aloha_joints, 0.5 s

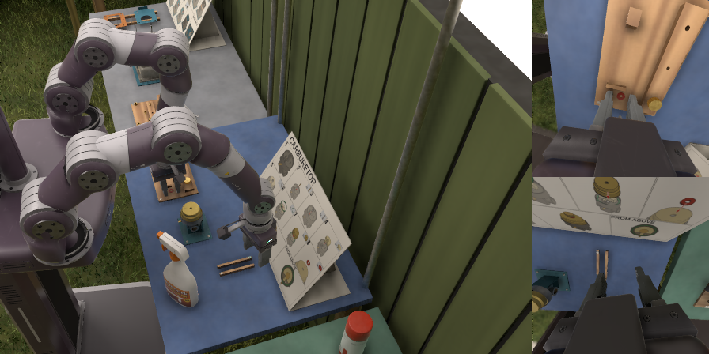R joints -5 43 21 86 0 31 -23, 491 -149 126, -1 0 -100, 48 -88 0, 54. L joints -3 36 50 111 0 -17 108, 273 176 21, 1 0 -100, 97 25 1, 28. Torso joints 744. Base. Camera 376 -925 1292, 11 66 -75, 99 -13 3
[-0.059, 0.633, 0.873, 1.929, -0.008, -0.303, 1.885, 0.30, -0.093, 0.744, 0.371, 1.495, -0.004, 0.539, -0.398, 0.57, 0.744, 0.000, 0.000, 0.000]

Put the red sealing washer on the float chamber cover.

[-0.060, 0.647, 0.874, 1.916, -0.008, -0.305, 1.887, 0.10, -0.093, 0.744, 0.371, 1.494, -0.004, 0.539, -0.398, 0.57, 0.744, 0.000, 0.000, 0.000]
